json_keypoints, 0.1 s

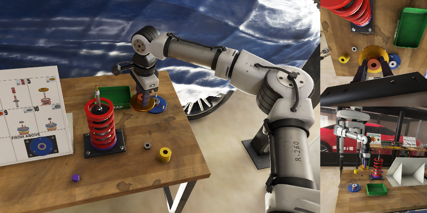R 828 -29 895, 0 1 -100, 100 9 0, 34. Camera 320 185 1446, 60 -34 -73, -40 -91 10
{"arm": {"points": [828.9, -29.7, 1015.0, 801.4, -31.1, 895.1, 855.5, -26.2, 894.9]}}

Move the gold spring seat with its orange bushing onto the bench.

{"arm": {"points": [829.0, -34.2, 958.0, 809.6, -33.8, 837.9, 849.3, -31.5, 838.1]}}
